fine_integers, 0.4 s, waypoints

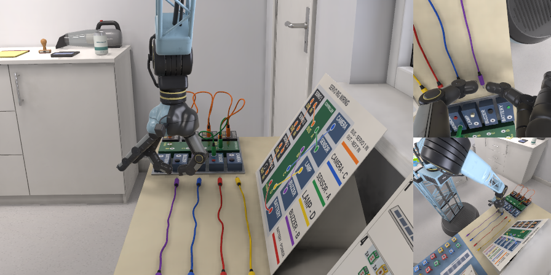R 576 84 34, -2 1 -100, -81 59 2, 14, tips 0 -20 158, 30 125 157, 0 17 160, -30 120 161. Base. Camera 339 -862 463, 30 89 -33, 95 -33 -2
57637,8412,3396,14131,-27946,-291,1356,0,-1971,15785,3034,12500,15669,0,1715,15977,-3034,12036,16084,0,0,0

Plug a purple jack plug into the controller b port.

57595,8282,166,14128,-27966,-267,1352,0,-1880,15788,3034,12496,15621,0,1725,15969,-3034,12466,15665,9,0,4
